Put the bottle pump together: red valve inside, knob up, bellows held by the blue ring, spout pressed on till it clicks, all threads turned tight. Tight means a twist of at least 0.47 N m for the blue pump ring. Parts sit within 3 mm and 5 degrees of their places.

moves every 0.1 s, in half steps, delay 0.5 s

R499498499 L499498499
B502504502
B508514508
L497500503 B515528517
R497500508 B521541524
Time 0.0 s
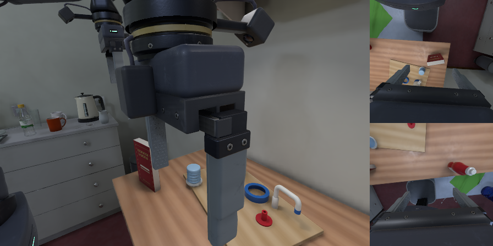C516 R499528283500600500550500413110e451447225 L455503366500600500450500587110e377446356

B526550529
B527551529
B526549529
B522542524
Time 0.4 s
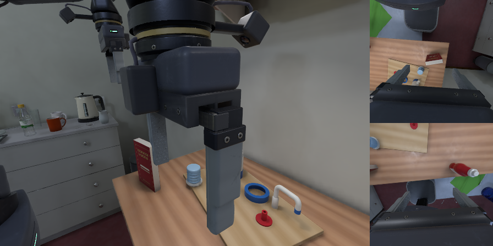C516 R499528291500600500551501414110e452447232 L453503372500600500448500586110e375446362

B517532519
B509518511
hold
hold
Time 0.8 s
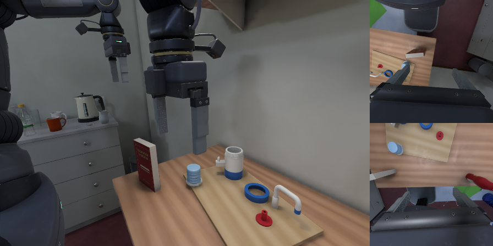C516 R496528322500600500558500418110e454447255 L444503399500600500442500581110e369446379

hold
hold
hold
hold
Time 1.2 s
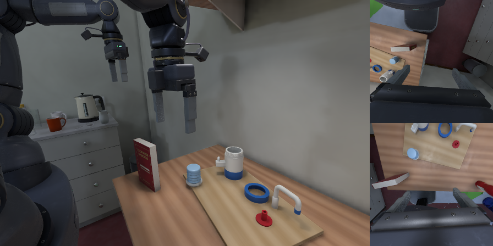C516 R493528340500600499562500421110e454447274 L437503415500600499438500579110e362446393

hold
R506506503500502500476 L514510506504496496472
R511514509 L534522514510492490500
R517520514500504500500 L548532520511490486500
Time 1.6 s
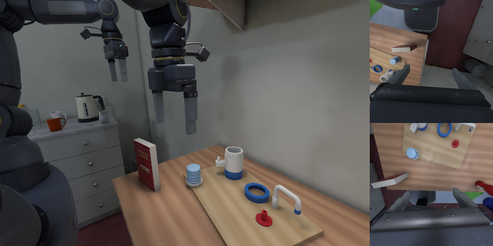C516 R493528339500600500561500421110e455447274 L438503414500600500438500579110e362446393

R520522514500504500500 L554534520511490483500
R523524517500506500500 L561538522511488480500
R525528520501506499500 L568542520511488477500
R532530527501508499500 L580550516509488475500
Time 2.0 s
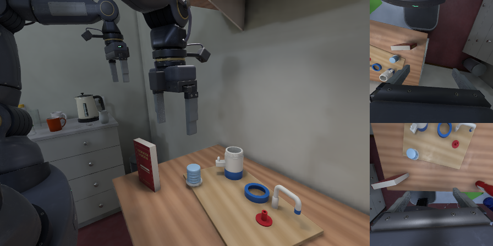C516 R494529339500600500561500421110e455447275 L440504415502600502437500577110e363446394

R537532531500508500500 L590556512506488472500
R544534538500508500500 L596564503500486469500
R549536544501510499500 L599572492493484467500
R553534548501510499500 L598582479480482469500
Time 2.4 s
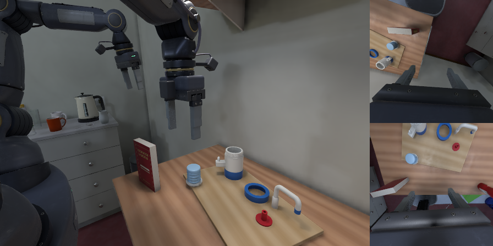C516 R499534343499600500558500419086e460448279 L452512419513599511431502572082e368447395

R553530551500510500500 L592590468468478473500
R556528557500512500500 L584602460455472480500
R558524558500512497500 L572608454444466488500
R556520560500512497500 L560610450432462497500
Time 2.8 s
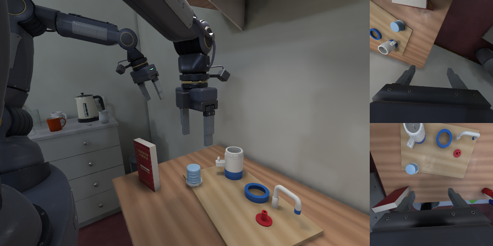C516 R507541350499600500553500415086e467452288 L472525421531594515426515565082e377449397

R552518558501510499500 L547606448422458504500
R548516554501510499500 L539594451415458508500
R545516551501510499500 L533576454412462511500
R543520553501510499500 L529552461412466511500
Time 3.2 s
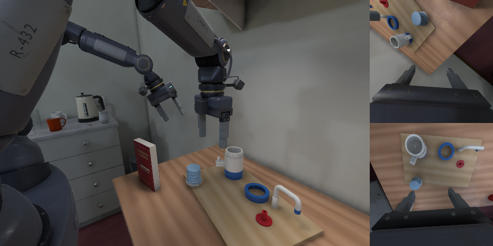C516 R519548362499600500546500411086e476459301 L490545414545589498420541544082e392456403

R542528551500508500500 L530534471412468508500
R534532540500508500500 L528516486417470504500e495626566
R521532524501506499500 L525502500428474498500
R510526510501504499500 L521494510438478497500
